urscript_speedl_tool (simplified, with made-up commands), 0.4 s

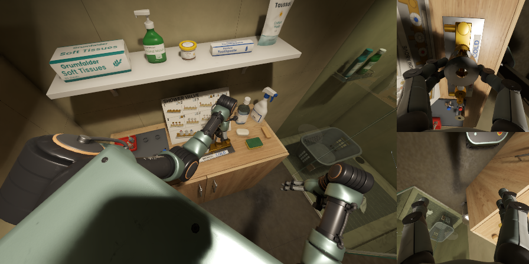R 433 648 136, 0 100 0, -85 0 53, 126, tips 0 -75 146, 12 74 147, -12 74 147. L 120 669 460, -1 100 0, 30 0 -95, 50, tips 0 33 145, 12 -34 146, -12 -34 146. Base. Head 32 54. Camera 1661, 0 81 59, 100 0 0

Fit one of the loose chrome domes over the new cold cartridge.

right: speedl(in_tool([0.000, 0.000, 0.000, 0.00, 0.00, 0.00]), a=5)
right: rq_move(0)
right: set_thumb([0.000, 0.000, 0.000])
right: set_index([0.000, 0.000, 0.000])
right: set_middle([0.000, 0.000, 0.000])
left: speedl(in_tool([0.009, 0.000, 0.008, -0.01, 0.01, 0.00]), a=5)
left: rq_move(184)
left: set_thumb([0.000, 0.000, 0.000])
left: set_index([0.000, 0.000, 0.000])
left: set_middle([0.000, 0.000, 0.000])
set_base([0.000, 0.000, 0.000])
set_head([0.00, 0.00])
